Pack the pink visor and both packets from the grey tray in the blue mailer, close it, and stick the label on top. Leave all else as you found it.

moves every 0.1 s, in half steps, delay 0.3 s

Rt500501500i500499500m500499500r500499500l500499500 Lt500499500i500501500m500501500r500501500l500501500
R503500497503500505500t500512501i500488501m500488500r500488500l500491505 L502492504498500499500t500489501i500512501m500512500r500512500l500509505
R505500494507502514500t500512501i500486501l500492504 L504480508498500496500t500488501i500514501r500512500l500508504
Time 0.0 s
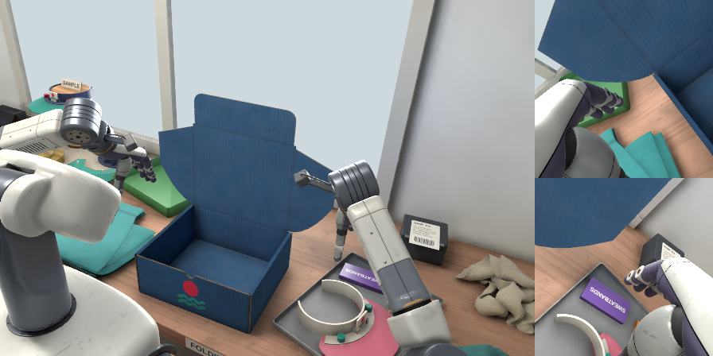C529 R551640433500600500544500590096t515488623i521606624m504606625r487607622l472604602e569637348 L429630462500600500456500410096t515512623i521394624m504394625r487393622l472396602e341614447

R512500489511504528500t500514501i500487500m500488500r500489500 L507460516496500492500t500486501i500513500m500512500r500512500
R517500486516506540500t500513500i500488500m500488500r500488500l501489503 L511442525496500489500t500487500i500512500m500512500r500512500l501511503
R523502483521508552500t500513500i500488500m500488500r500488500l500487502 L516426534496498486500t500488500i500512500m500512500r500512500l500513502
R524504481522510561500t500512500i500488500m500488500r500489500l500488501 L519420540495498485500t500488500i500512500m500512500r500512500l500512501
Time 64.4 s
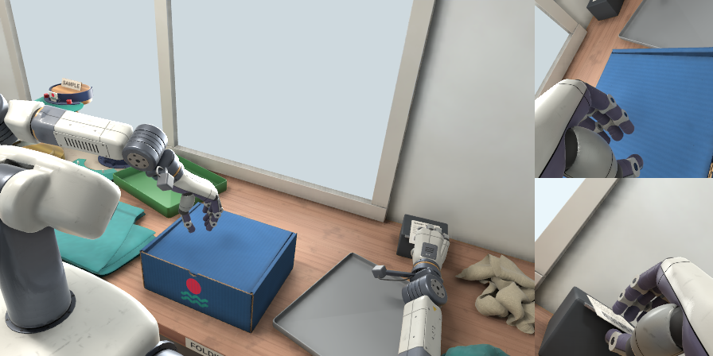C529 R610667471529554579519416551013t515532624i521560625m504561625r488563621l472563609e562665345 L470641443499600498408498462024t515473624i521434625m504434625r487433621l473431609e366586446

Rt499505500i500494500m500495500r500496500l500495500
Rt499505500m500495500r500496500l500495500
R500492494t500503499i500498499m500499499r500491500l500494500 L495498506500504500500
R495478485t501507497i500497498m500499499 L487496518500512500500
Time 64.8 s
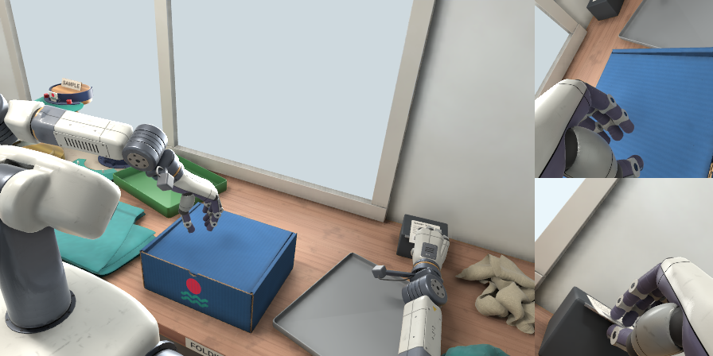C529 R610667471529554579519416551003t515537625i521555626m504555625r488558621l472557609e562665345 L470641443499600498408498462024t515473624i521433625m504434625r487433621l473431609e366586446

R491462474t501511496i500494497m501497498r500495500 L474494533500522500500
R486446461t501510496i499493497 L461492549501530498500
R484438457t501507498i499494498m500498499r500498499 L449492559503536497500
R484438460t501504499 L446496567503538497500
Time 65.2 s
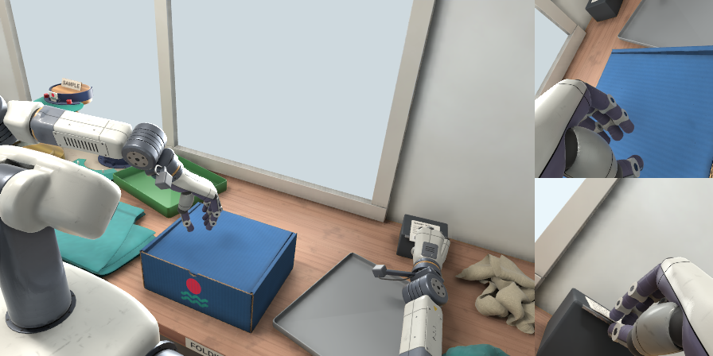C529 R609664470529554579519416551000t515540624i521553625m504553625r487550622l472550609e563664342 L469641445499600498406498466024t515473624i521433625m504434625r487433621l473431609e363589447

R484440460 L453500562501536498500e462546504
R484440460i500495498 L464502548501528498500
R481444460500494500500 L478502529500518500500
R478450468500482500500 L490502512
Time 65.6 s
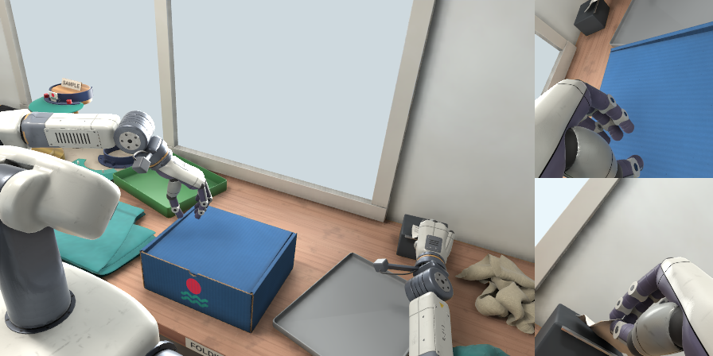C529 R606653462530554578519416551000t515541624i521552625m504552625r487548621l472550609e567657332 L460639456500600500401500489024t515473624i521433625m504434625r487433621l473431609e353599449

R462456473500472500500
R440464478500464500500 L500500500
R416470481502460501500t502505498
R400474485502458501500t502506498
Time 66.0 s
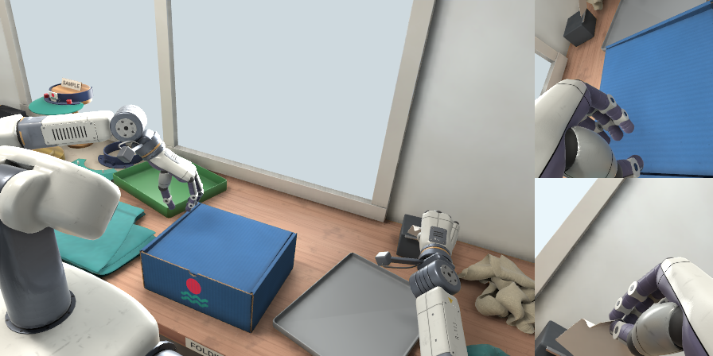C529 R602642455524554580515416552000t515541624i521552625m504552625r487548621l472550609e570646323 L456640461500600499400500499024t515473624i521433625m504434625r487433621l473431609e352602449

R390480490500458500500t502507497i499495498
R386484492499458502500t502508497i499494498m500498499
R385488494499458502500
R386488495500458500500
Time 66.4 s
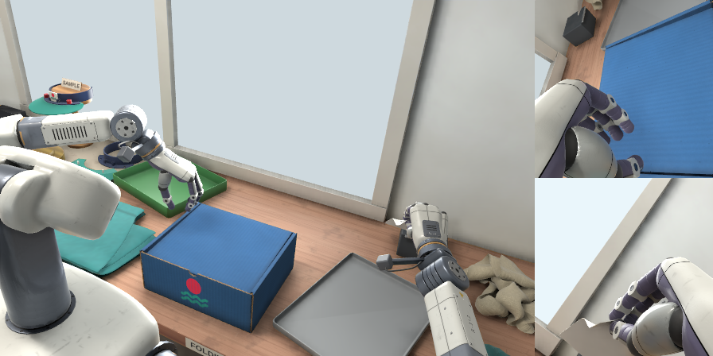C529 R585636452503554584502416554000t515541624i521552625m504552625r487548621l472550609e571633318 L456640461500600500400500499024t515473624i521433625m504434625r487433621l473431609e352602449

R383490498500458500500
R383490498500458500500t502507498
R383492498500456500500t502506499
R386492498500456500500t502505499i500495498m500499500
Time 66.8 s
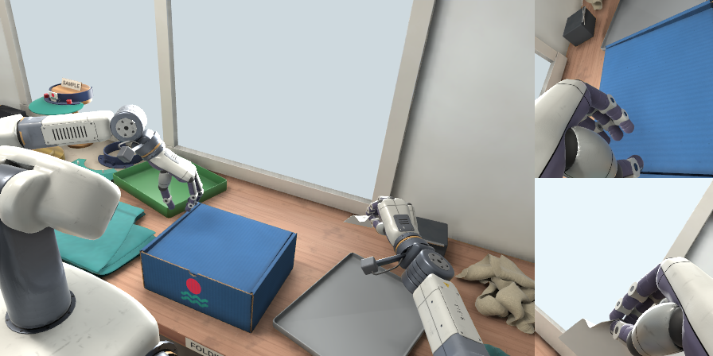C529 R562633451480554582488416552000t515542623i521552625m504552624r487548621l472550609e571628319 L456640461500600500400500499024t515473624i521433625m504434625r487433621l473431609e352602449

R388496496500458500500
R386496498500458500500
R385496497502458501500
R382498497502458501500
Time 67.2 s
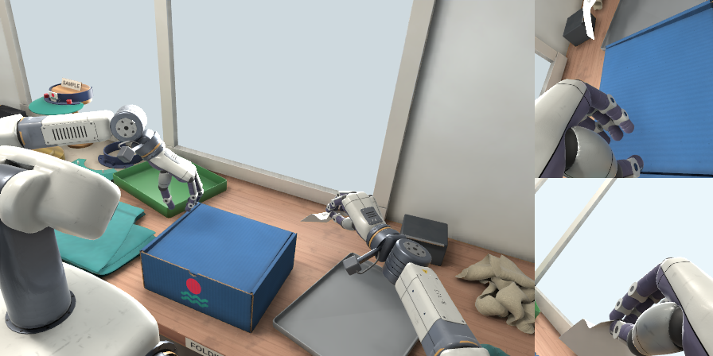C529 R539632450458554573473416547000t515542624i521552625m504552625r487548621l472550609e572626325 L456640461500600500400500499024t515473624i521433625m504434625r487433621l473431609e352602449

R382500497500458500500
R382500497500460500500
R386500498500462500500
R389500498502464501500
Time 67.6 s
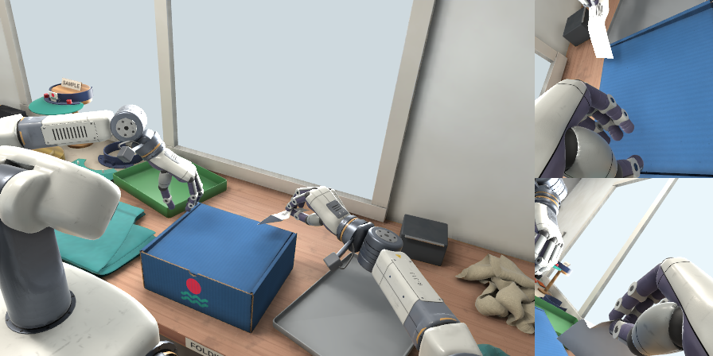C529 R516631449439553559462415537000t515541624i521552625m504552625r487548621l472550609e571625335 L456640461500600500400500499024t515473624i521433625m504434625r487433621l473431609e352602449

R405502498500470500500
R426502497500476500500
R454500498500486500500
hold
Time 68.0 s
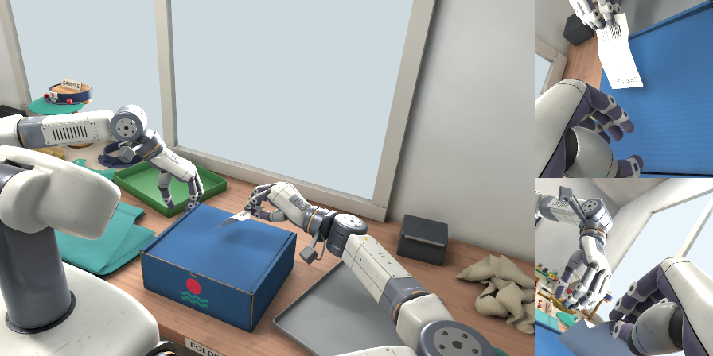C529 R494631447427553542454415526000t515542624i521552625m504552625r487548621l472550609e569625349 L456640461500600500400500499024t515473624i521433625m504434625r487433621l473431609e352602449

R494500500
R500500500
hold
R500502500
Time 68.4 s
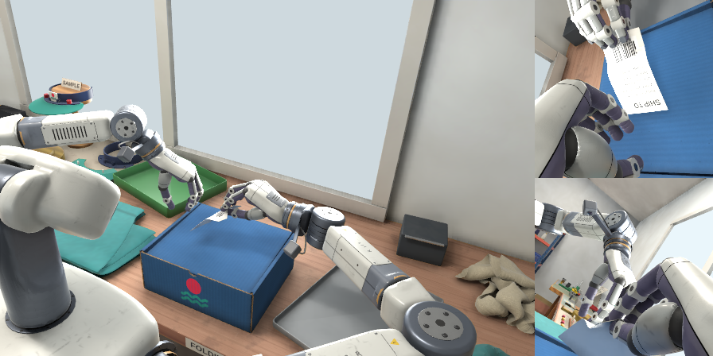C529 R485632447423553536452415522000t515541624i521552625m504552625r487548621l472550609e567624353 L456640461500600500400500499024t515473624i521433625m504434625r487433621l473431609e352602449

R502514501
R503528500 L503502500
R503538500 L515508495
R504542498 L530516486
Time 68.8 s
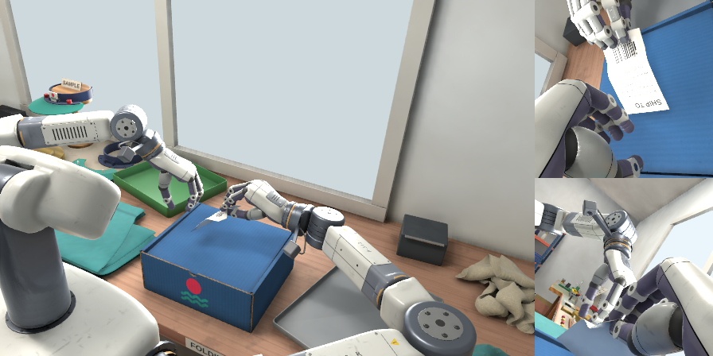C529 R485632447423553536452415522000t515542624i521552625m504552625r487548621l472550609e567625353 L456640461500600500400500499024t515473624i521433625m504434625r487433621l473431609e352602449

R508542496 L553528474
R512542495t503505498m501498498 L567540468e557488517
R516540493 L568548466e560488516
R518538491 L557548473
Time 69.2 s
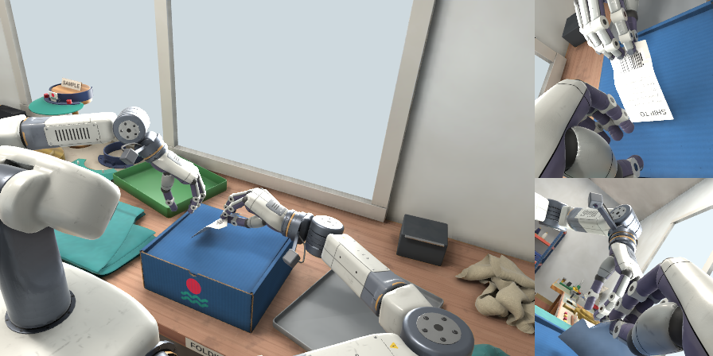C529 R486639447423553536452415522000t515541624i521552625m504552625r487548621l472550609e568629353 L459642459500600499400500499024t515473624i521433625m504434625r487433621l473431609e356601451

R518536491 L533542483501500498500
R516530493 L514536493
R510520495 L501530498
L499526502
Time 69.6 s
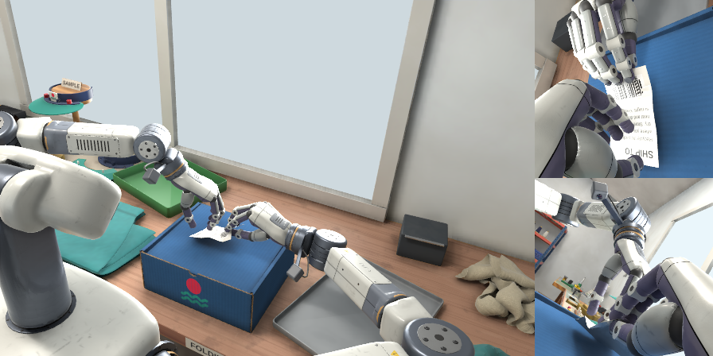C529 R489647445423553536452415522000t516541624i521552625m505551624r487548621l472550609e568633351 L472650454500600500400500499024t515473624i521433625m504434625r487433621l473431609e366600453

Rt499508497i499496498m500499500
Ri499498499 L499512502
Rt499509497i500497499
Rt500510497i500496499m500498499r501497499
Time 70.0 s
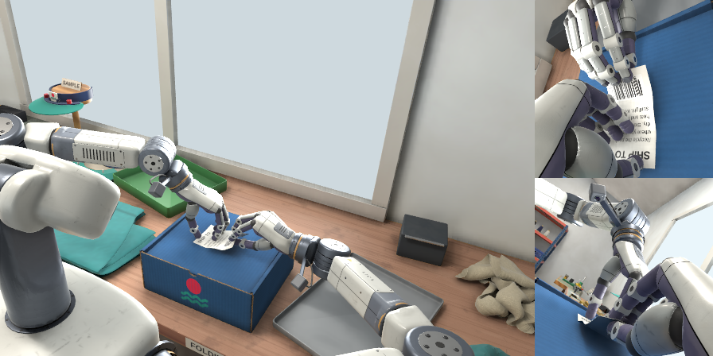C529 R490650444423553536452415522000t517540624i521551625m505552624r487549622l472550609e568634350 L473655453501600500400501499024t515473624i521435625m504434625r487433621l473431609e366602454

Rm500497499
Li500497501
Rt500508497m500498499r501498499
Rt500503499i500499500m500499500r500499500
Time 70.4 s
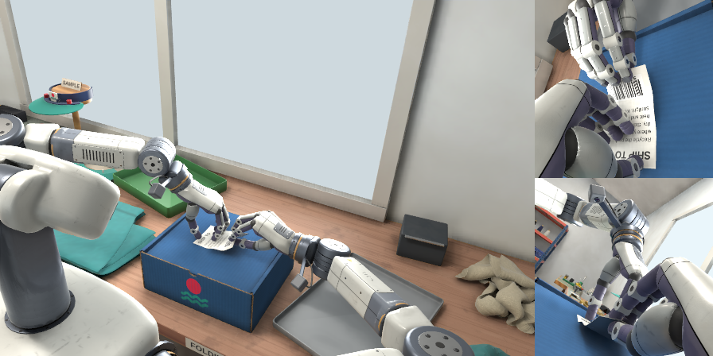C529 R490650444423553536452415522000t516540624i521551625m504553625r487550622l472550609e568634350 L473655453502600500400502499023t515473624i521435625m504434625r487433621l473431609e366602454

Rt500499500i500501500m500501500r500501500l500501500 Li500496502
Rt500497500i500504500m500504500r500504500l500504500
Rt500495500i500508501m500506500r499507501l500505500
Rt499491499i500511500m500509500r500510500l499512500 Li501496501
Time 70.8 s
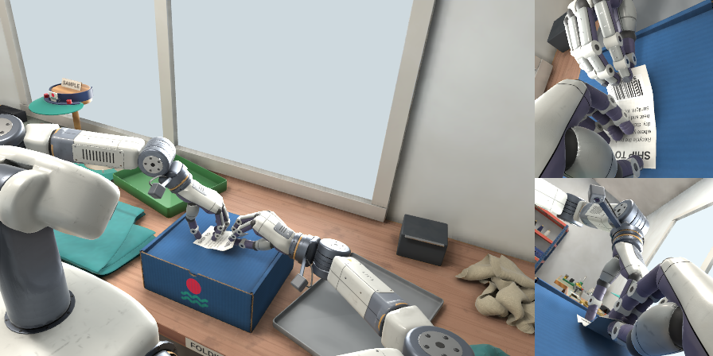C529 R490650444423553536452415522000t516539624i521551625m504552625r487550622l472550609e568634350 L473655453502600500400502499023t515473624i521435625m504434625r487433621l473431609e366602454

Rt499492499r501507499l501508500 Li501495501
Rt499493499r501507499l501507500
Rm500502501l501505500
R502500501497500495500t499499500 Li500497500
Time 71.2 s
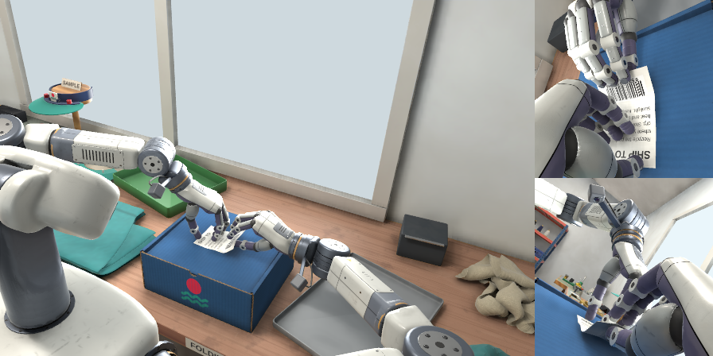C529 R490650444423553536452415522014t516531624i521560625m504560625r487558622l472559609e568634350 L473655453502600500400502499024t515473624i521434626m504434625r487433621l473431609e366602454

R500500503493500489500t499501500
R499498504491500482500t499502500
R497498503490500478500t499503500 L497510500i499498500
R499498502489500475500t499504500
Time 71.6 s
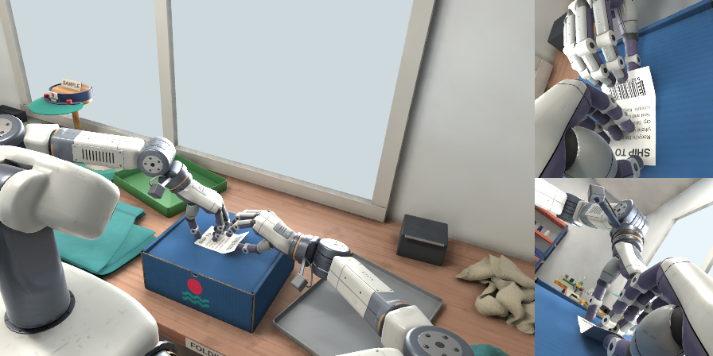C529 R490650444424555535450417523023t515525624i521563625m504563626r488564622l473565609e568632350 L473655453502600500400502499025t515473624i522433626m504434625r487433621l473431609e366602454

R499500502488500474500t500503500
R499500502488500474500 Li500499501
R499500502488500477500
R499500502488500477500 Lt501500500i500500501
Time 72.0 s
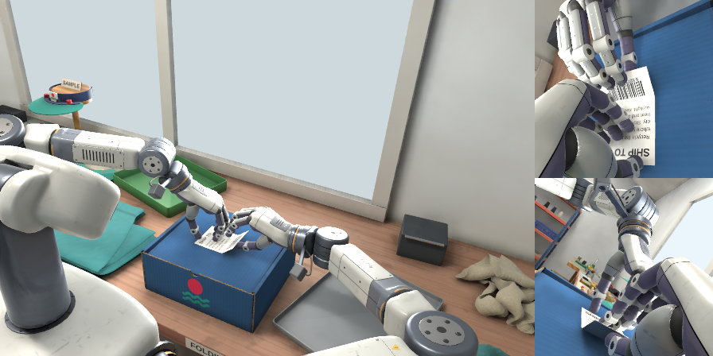C529 R490650444433567532439426528019t514529624i521563625m504563626r488564622l473566609e568623351 L473655453502600500400502499025t515473624i521432625m504434625r487433621l473431609e366602454

R500500500488500477500
R502500501488500474500
R507500498489500475500
R522502493490500478500e484446497
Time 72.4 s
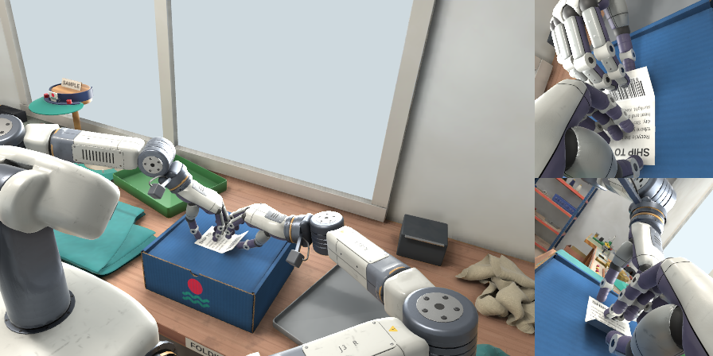C529 R491650444445579526428439534018t515530624i521563625m504563626r488564622l473566609e566613353 L473655453502600500400502499025t515473624i521433626m504434625r487433621l473431609e366602454

R537502484490500481500e490456484 Li500501500
R544500482492500485500
R541500482495498490500
R528502489
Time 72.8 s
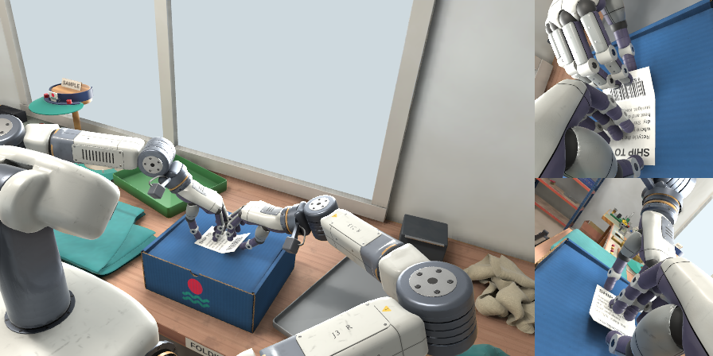C529 R494651443458588520420453538018t515530624i521563625m504563626r488564622l473566609e563603353 L473655453502600500400502499025t515473624i521433626m504434625r487433621l473431609e366602454

R512502495500500497500
R502500501 Li500501499
hold
hold
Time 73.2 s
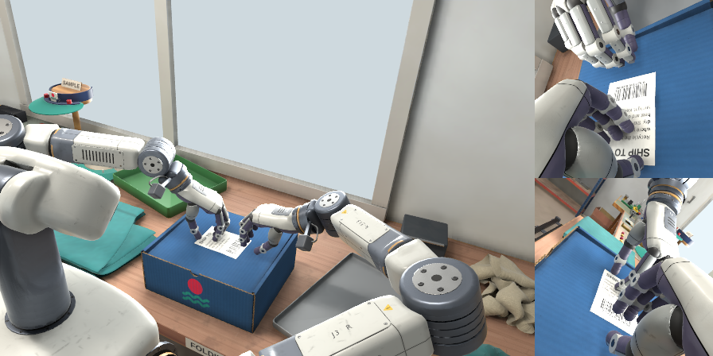C529 R500651440463591517417459538018t515530624i521563625m504563626r488564622l473566609e563602349 L473655453502600500400502499025t515473624i521433626m504434625r487433621l473431609e366602454

Lt499499500i500501500
R503500500t500494500i500507500m500507499r500507500l500507500 L499508502
R512486495t500482500i500519500m500519499r500517500l499517501 L499498502
R526468488500502500500t500476501i500523501m500524500r500523500l498523500 L499488502i500500501
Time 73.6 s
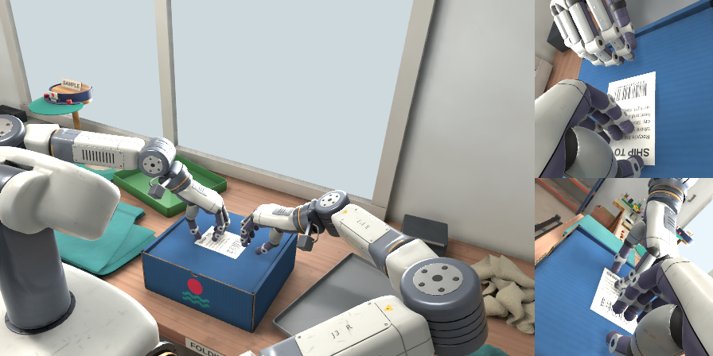C529 R500651440463591517417460539018t515530624i521563625m504563626r488564622l473566609e563601349 L473655453502600500400502499024t515473624i521434625m504434625r487433621l473431609e366602454

R548450478500510500500i500518500m500518500l500517499 L513482498e513484498
R565440464498518499500r500510500 L525482492
R583436452498524499500l501502499 L534494487t501500500
R591440446497528497500t501499499e513510401 L533508489i500500499
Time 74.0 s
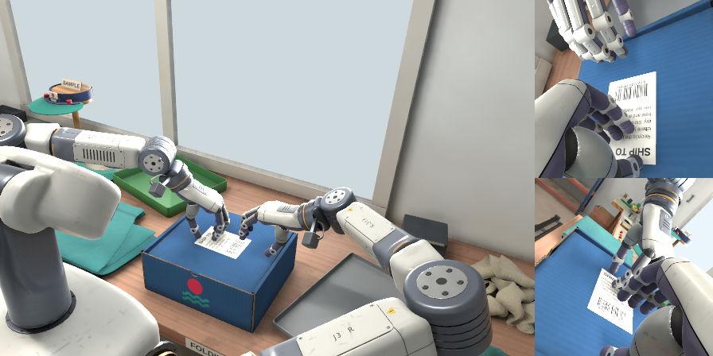C529 R505646438464591518418460540064t514508625i521586626m504587625r488586622l471589609e564600345 L473654454501600500400501499023t514472624i521434626m504433625r487433621l473431609e366601454

R592444447497528497500e516530404 L522520495
R585448449497526497500l500503499e512532415 L508524499
R569456459500520497500 L500516500
R549470471500514497500
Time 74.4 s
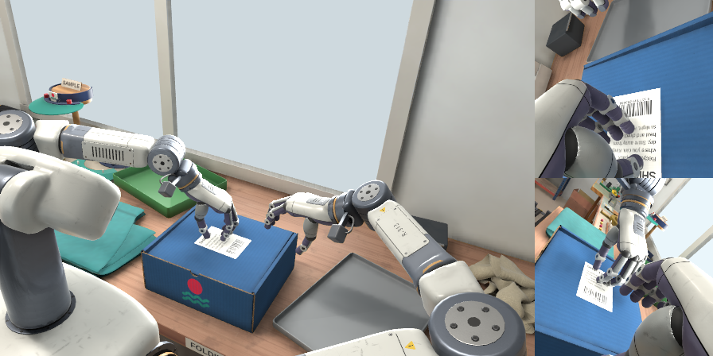C529 R522634428469592523426461555069t515505624i521589625m504589625r488590622l473588610e567601326 L479654451501600500400501499023t515472624i521434625m504433625r487433621l473431609e372600455

R526486488498508499500 L499500502t500501500
R513496498 L502492501
L510484498
L519482490
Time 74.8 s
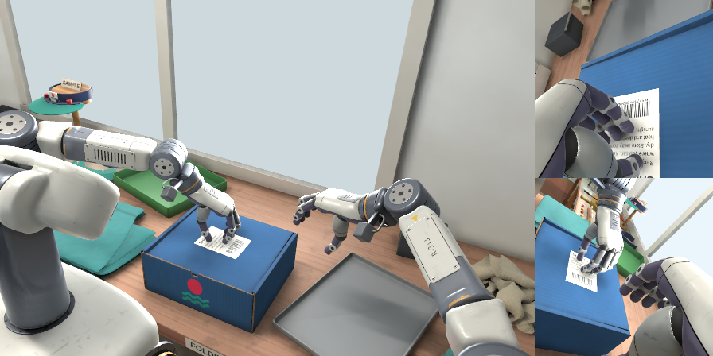C529 R532628422472593526432462563070t515505624i521589625m504589625r488590622l473591609e567604317 L479655451501600500400501499023t515472624i521434625m504434625r487433621l473431609e373600455

L524494487
L524510487
L515520495
L507522498
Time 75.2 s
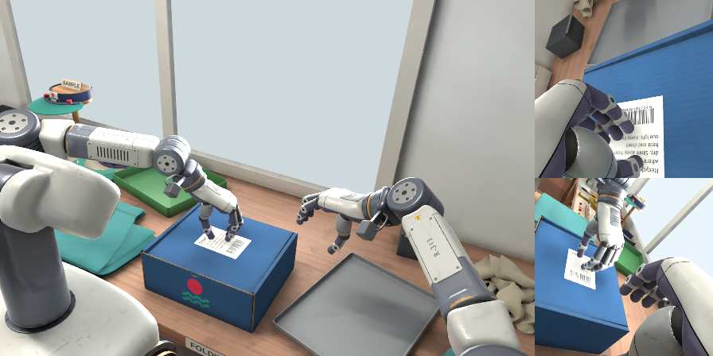C529 R533627422472593525432462563070t515505624i521589625m504589625r488590622l473591609e567604317 L482653450501600500400501499024t515473624i521434625m504434625r487433621l473431609e375599455

L500514500
hold
L500500500
L500492500t501500500e501490496
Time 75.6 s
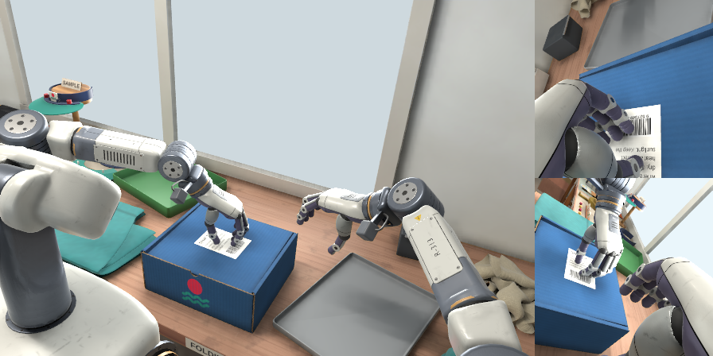C529 R532627422472593525432462563070t515505624i521589625m504589625r488590622l473591609e567604317 L484655449501600500400501499024t515473624i521434625m504434625r487433621l473431609e378599455

R500500500 L508484496
L518482491
L523494488
L522510490
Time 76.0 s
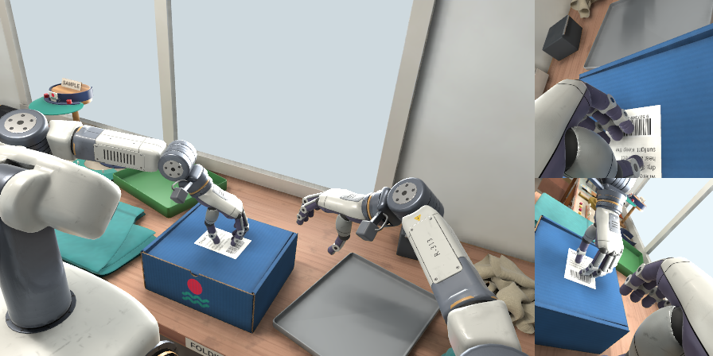C529 R533628422472593525432463563070t515505624i521589625m504589625r488590622l473591609e567604317 L484654449501600500400501499024t515473624i521434625m504434625r487433621l473431609e378598455

L515520495
L507522498
L500514500
hold
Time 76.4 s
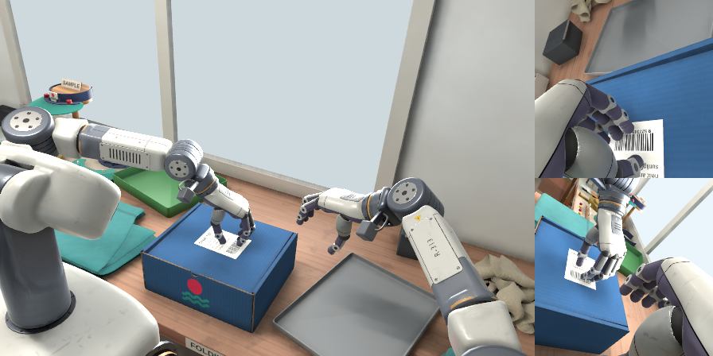C529 R533628422472593525432462563070t515505624i521589625m504589625r488590622l473591609e567604317 L488655447501600500400501499024t515473624i521434625m504434625r487433621l473431609e382598455

hold
hold
Lt500500501i500499501
L499506502t500507501i500492501m500492501r500493500l500493500
L499492502t500522500i500477500m500477500r500486500l500482500
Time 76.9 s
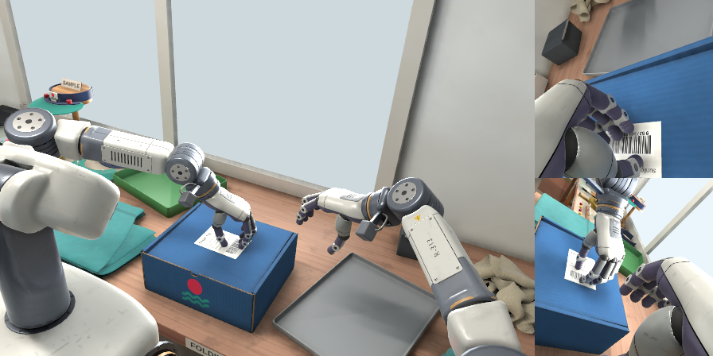C529 R532628422472593525432462563070t515505624i521589625m504589625r488590622l473591609e567604317 L489655447501600500400501499024t515473624i521434625m504434625r487433621l473431609e383598455

L499474502t500531499i500471499m500475500r500480500l499479499
L493448502500498500500t500521499m500477499r500484500l500486499e491476489
L480432504500494500500t500505500i500495500m500494500e479468485
L453430512500490500500t500497500i500504500m500502500
L427440522500486500500t500496500
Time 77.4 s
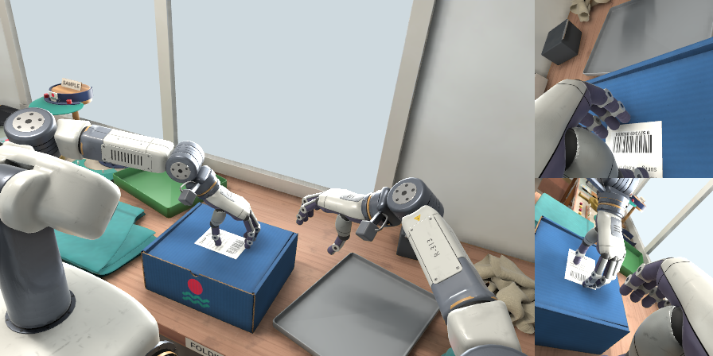C529 R533628422472593525432462563070t515505624i521589625m504589625r488590622l473591609e567604317 L488652447501600500400501499071t515497625i521409625m504411625r487416622l472411609e382597454

L404448529500484500500i500503500m500503500
L396456530500482500500e401496474
L397458528499482502500e404500471
L399460529499482502500e409506468
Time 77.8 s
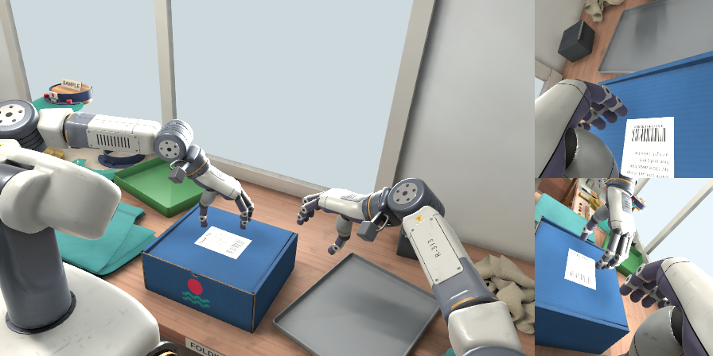C529 R533628422472593525432462563070t515505624i521589625m504589625r488590622l473591609e567604317 L479640450501600500400501492071t515496624i521410625m504410625r487410622l473410609e369593451

L403464528499484502500e417514468
L409470527502486501500
L427478522502490501500
L447486516500492500500
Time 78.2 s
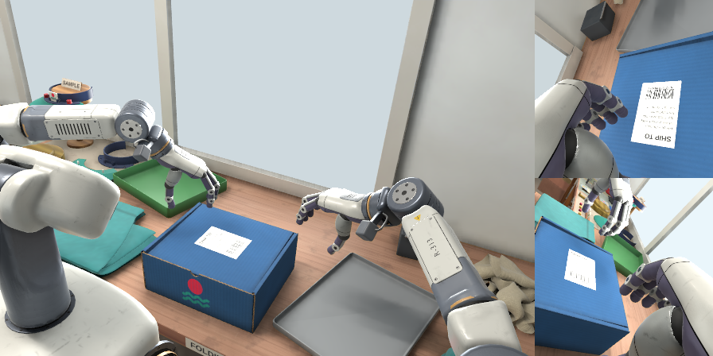C529 R533628422472593525432462563070t515505624i521589625m504589625r488590622l473591609e567604317 L459632456501600500402501480070t515496624i521411625m504410625r487410622l473410609e351594445

L475492508499496502500
L492496504
L500500500
hold
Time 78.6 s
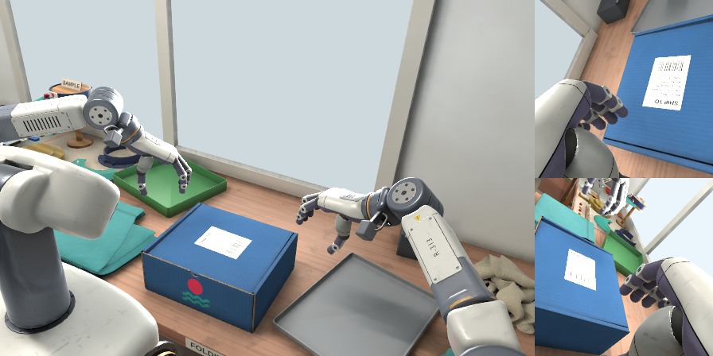C529 R532627422472593525432462563070t515505624i521589625m504589625r488590622l473591609e567604317 L445628460501600500404501473070t515496624i521411625m504411625r487410622l473410609e342598441

hold
hold
hold
hold
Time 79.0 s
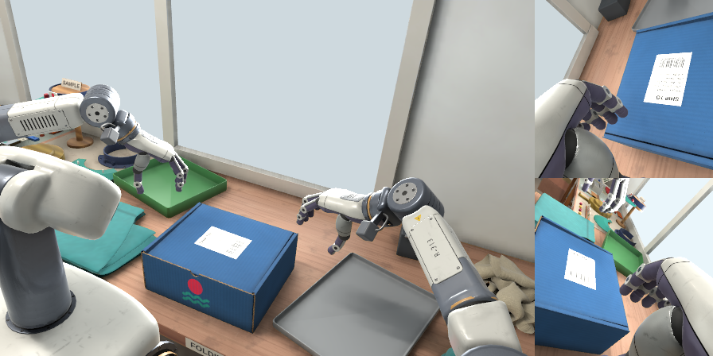C529 R533628422472593525432462563070t515505624i521589625m504589625r488590622l473591609e567604317 L445627460500600500404500473070t515496624i521411625m504411625r487410622l473410609e342597441

hold
hold
hold
hold
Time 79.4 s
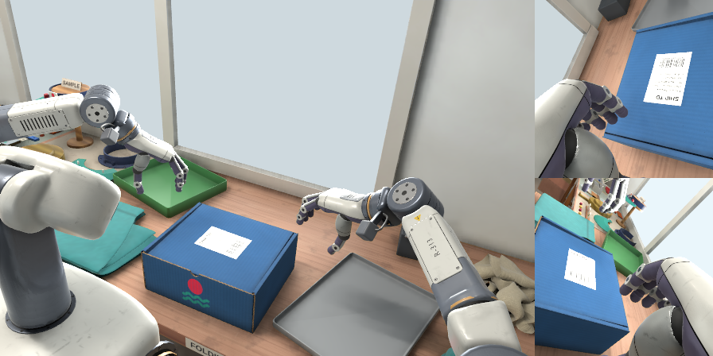C529 R533628422472593525432462563070t515505624i521589625m504589625r488590622l473591609e567604317 L445628460500600500404500473070t515496624i521411625m504411625r487410622l473410609e342597442

hold
hold
hold
hold
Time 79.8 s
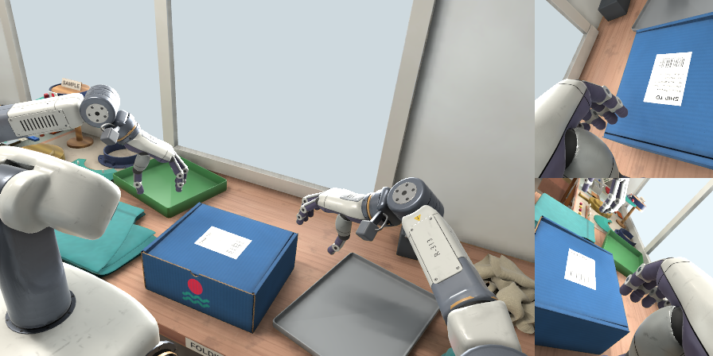C529 R533628422472593525432462563070t515505624i521589625m504589625r488590622l473591609e567604317 L445628460500600500404500473070t515496624i521411625m504411625r487410622l473410609e342597442

done
